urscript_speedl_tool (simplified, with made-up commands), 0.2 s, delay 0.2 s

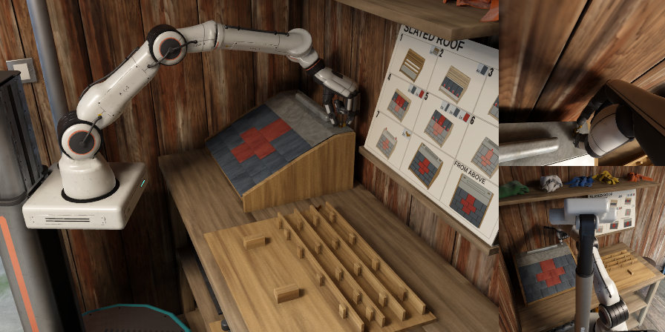R 275 693 1639, 3 100 1, 97 -3 -24, 7, tips 16 46 177, 22 86 179, 9 62 105, -14 57 94, -30 56 84. Base. Camera 928, -2 46 89, 100 4 0

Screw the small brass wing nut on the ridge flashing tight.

speedl(in_tool([-0.001, -0.003, 0.000, 0.00, 0.01, 0.18]), a=5)
rq_move(255)
set_thumb([0.012, 0.008, -0.001])
set_index([-0.002, -0.006, -0.003])
set_middle([0.000, 0.000, 0.000])
set_ring([0.000, 0.000, 0.000])
set_little([0.000, 0.000, 0.000])
set_base([0.000, 0.000, 0.00])
